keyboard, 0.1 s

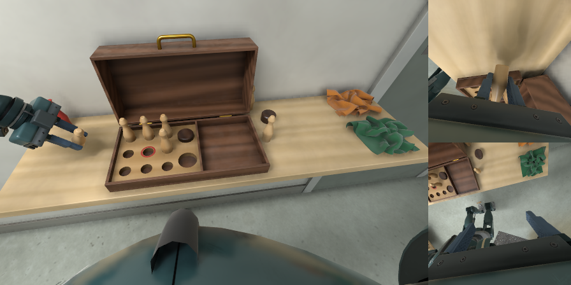R 302 -15 268, 0 100 0, 99 0 14, 110. L -366 392 362, 49 84 21, 6 -27 96, 30. Base. Head -8 48. Camera 1316, 0 74 67, 100 0 0

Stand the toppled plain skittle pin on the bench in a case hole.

L> d3 r1 s1 k1 q2 l3 x6
